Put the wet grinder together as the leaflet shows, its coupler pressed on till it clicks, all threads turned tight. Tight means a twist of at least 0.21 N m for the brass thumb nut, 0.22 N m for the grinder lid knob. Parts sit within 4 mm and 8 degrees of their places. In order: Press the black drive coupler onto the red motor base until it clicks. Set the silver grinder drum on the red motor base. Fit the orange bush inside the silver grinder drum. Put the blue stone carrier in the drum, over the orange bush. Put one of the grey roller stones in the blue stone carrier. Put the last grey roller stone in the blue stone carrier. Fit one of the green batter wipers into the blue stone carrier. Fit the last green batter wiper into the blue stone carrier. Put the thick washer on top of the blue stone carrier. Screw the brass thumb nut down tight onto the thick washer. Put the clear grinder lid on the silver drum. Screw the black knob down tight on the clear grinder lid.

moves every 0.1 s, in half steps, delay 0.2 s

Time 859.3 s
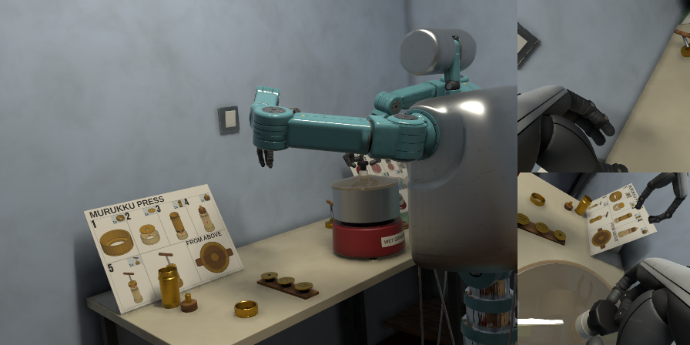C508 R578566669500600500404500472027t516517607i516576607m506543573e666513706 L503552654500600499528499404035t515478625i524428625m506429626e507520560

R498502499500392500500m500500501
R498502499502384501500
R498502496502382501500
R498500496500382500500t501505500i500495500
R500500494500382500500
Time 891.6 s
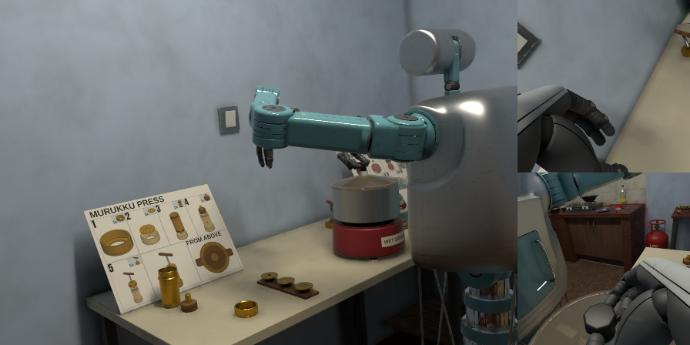C508 R579566667558567454438500422019t516521607i517566608m506544572e633543698 L502552654500600499528499404035t515478625i524428625m506429626e507519560

R506498500500528500500m500500497
R506498500501538498500m500500497
R507500498501540498500m500500497
R505500497500540500500
R505500497500538500500i505474483m500500497
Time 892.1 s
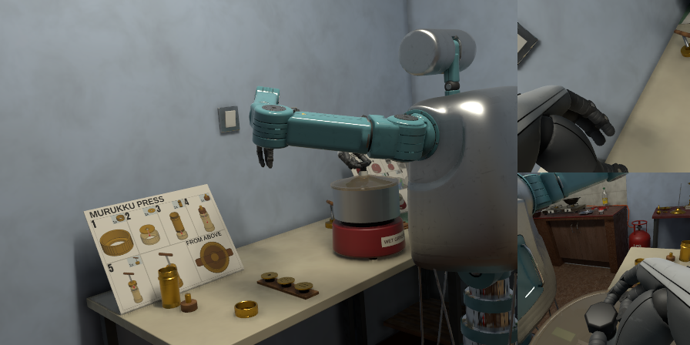C508 R579566668548567444424501435017t514524606i518567609m506544568e644545703 L502552654500600499528499404035t515478625i524428625m506429626e507519560

R504500495500528500500
Rt506524490m501500497
hold
hold
R504502495500514500500e526496507
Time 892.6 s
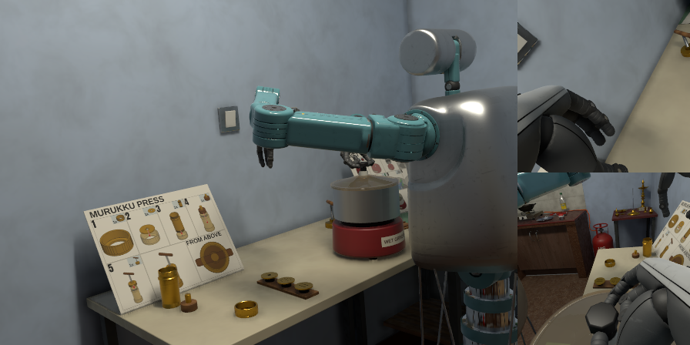C508 R579565668535567435412501453017t513524607i517567609m506544564e652546705 L502552654500600499528499404035t515478625i524428625m506429626e507519560

R504502495500528500500
R504502495500534500500
R504502495500534500500
R504502495500534500500
R504502495500534500500
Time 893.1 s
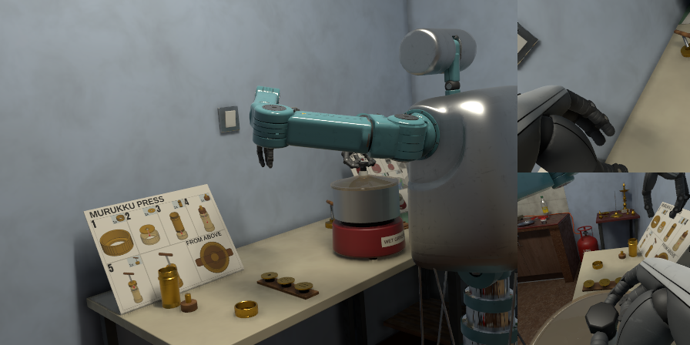C508 R578565668523567430405500469017t513524606i517567609m507544563e661546707 L502552654500600499528499404035t515478625i524428625m506429626e507519560

R502502494498524499500
Rt508524490m500501500
hold
hold
R502500494501514498500
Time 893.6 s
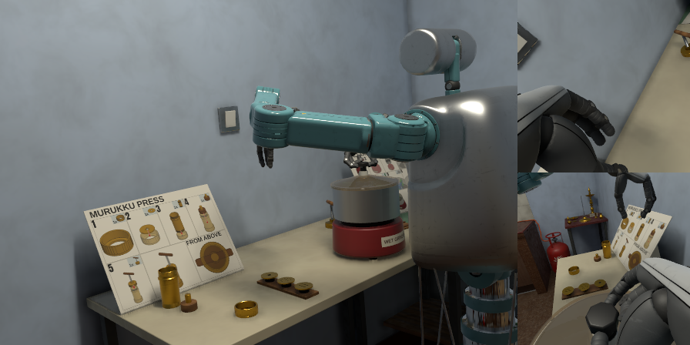C508 R578565667511567427401500486017t513524606i517567609m507545563e668545708 L502552654500600499528499404035t515478625i524428625m506429626e507519560

R502502494501528498500
R504502495501534498500
R504502495500536500500
R503502497500536500500e544478501
R501502496500534500500
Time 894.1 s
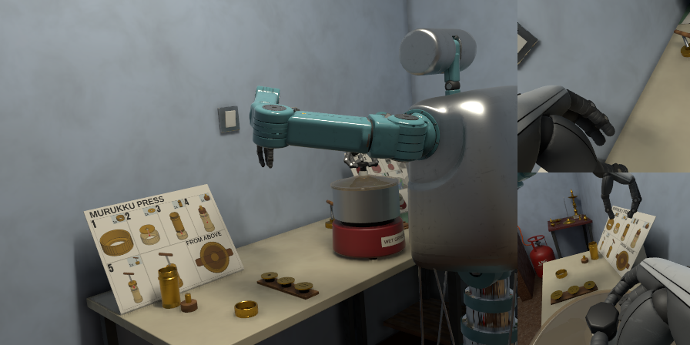C508 R578565667499568426400501503017t513524606i517567609m507545563e675544708 L502552654500600499528499404035t515478625i524428625m506429626e507519560

R501502496498524499500
R501502496498512499500
hold
hold
R501502496501516498500t509524490
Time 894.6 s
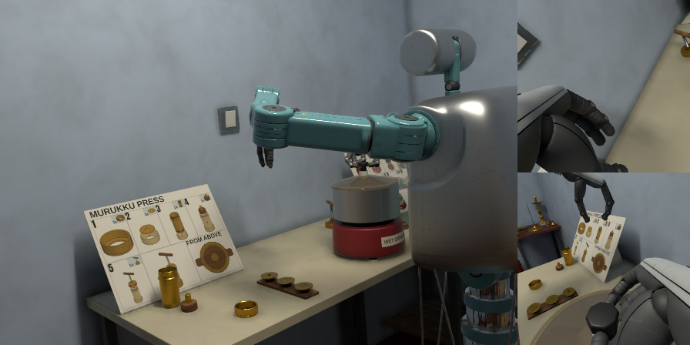C508 R578565667486567427402501520017t513524606i517567609m507545563e680541708 L502552654500600499528499404035t515478625i524428625m506429626e507519560

R503502497501530498500
R503502497500536500500
R502502494498536499500
R502502494498536499500
R502502494500534500500
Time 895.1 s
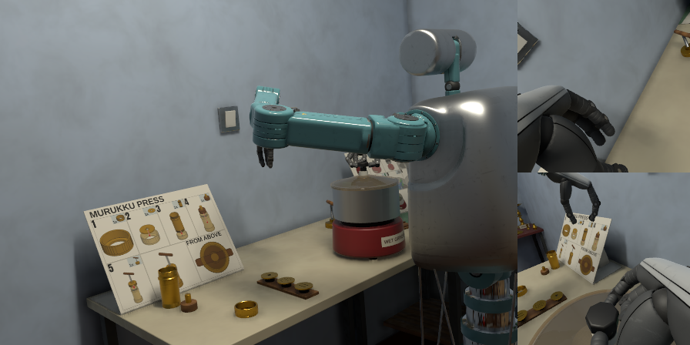C508 R578565668473568432407500537017t513524606i517567609m507545563e684538708 L502552654500600499528499404035t515478625i524428625m506429626e507519560

R501502496500524500500
hold
hold
hold
Rt506513497i503485493
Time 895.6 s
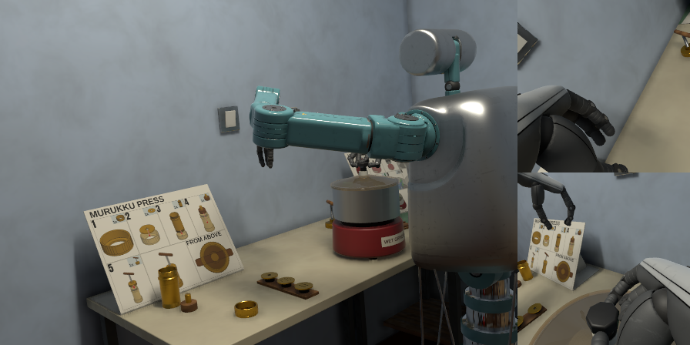C508 R577565668462568437414500552017t513524606i517567609m507545563e686537708 L502552654500600499528499404035t515478625i524428625m506429626e507519560

Rt499500500i500499500
Rt500499500i500501500
Rt499498500i499501500
Rt500497500i500501500
Rt500496500i500501500
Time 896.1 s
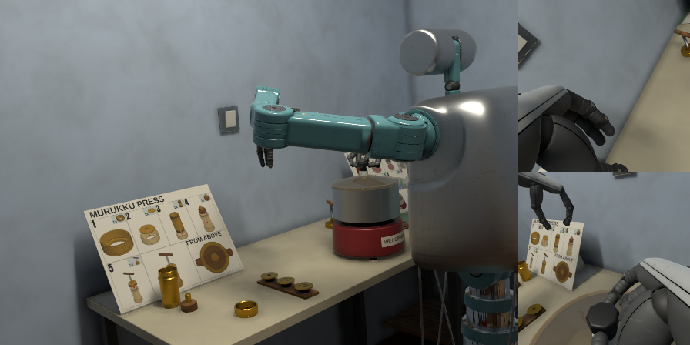C508 R577565668461568437415501553019t512523606i517570610m507545563e686537708 L502552654500600499528499404035t515478625i524428625m506429626e507519560

Rt500491503i499510498m500499504
Rt502494502m500498507
Rt503497500i499508498m499498507
Rt503501499i500501499m499500507
Ri500498500m499501506
